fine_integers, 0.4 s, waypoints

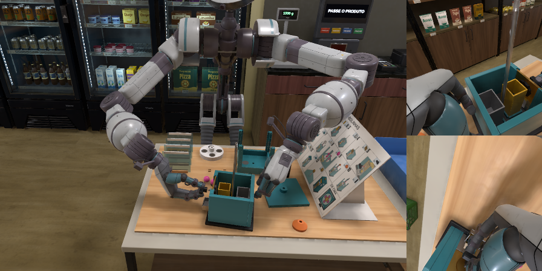R 815 -113 92, 19 98 -2, 0 -3 -100, 5, tips 21 45 153, 34 69 155, 5 70 155. L 821 91 109, -20 -35 -91, -96 26 10, 24, tips 22 -28 153, 22 -88 154, 9 -55 92. Base. Camera 1608 -92 764, -87 -1 -50, -2 100 1
81473,-11331,9246,-15907,1489,-1527,467,2082,4460,15294,3442,6948,15475,509,6985,15464,82101,9083,10893,16889,-21709,2286,2352,2174,-2764,15336,2211,-8848,15445,888,-5465,9230,0,0,0

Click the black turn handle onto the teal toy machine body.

81571,-10893,9204,-15738,1429,-1376,0,2482,7960,13794,2942,4848,14575,678,5218,14505,82112,9074,10886,16889,-21710,2285,2413,2184,-2759,15338,2189,-8835,15439,885,-5466,9170,1,-2,0
